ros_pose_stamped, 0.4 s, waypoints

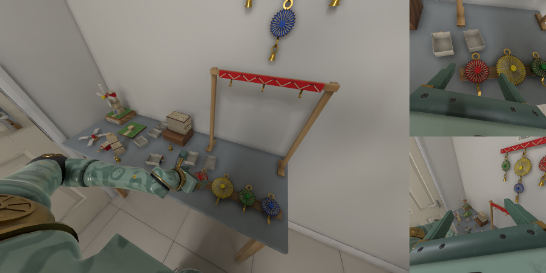R 339 -114 665, 54 84 -8, 84 -53 9, 110. L 422 197 82, 68 -17 -72, -26 -97 -1, 93. Base. Head 24 42. Camera 148 34 586, 68 30 -67, 41 -91 0
right_pose: {position: {x: 0.3395, y: -0.1140, z: 0.6650}, orientation: {x: -0.627, y: -0.381, z: -0.612, w: 0.296}}
right_gripper: {position: 0.1100}
left_pose: {position: {x: 0.4217, y: 0.1971, z: 0.0825}, orientation: {x: 0.918, y: -0.122, z: 0.375, w: 0.042}}
left_gripper: {position: 0.0931}
base: {forward: 0.0000, left: 0.0000, turn_left: 0.000}
head: {pan: 0.421, tilt: 0.732}

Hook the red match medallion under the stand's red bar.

right_pose: {position: {x: 0.3400, y: -0.1141, z: 0.6648}, orientation: {x: -0.627, y: -0.381, z: -0.612, w: 0.296}}
left_pose: {position: {x: 0.4428, y: 0.1884, z: 0.0510}, orientation: {x: 0.917, y: -0.121, z: 0.377, w: 0.046}}
left_gripper: {position: 0.0337}
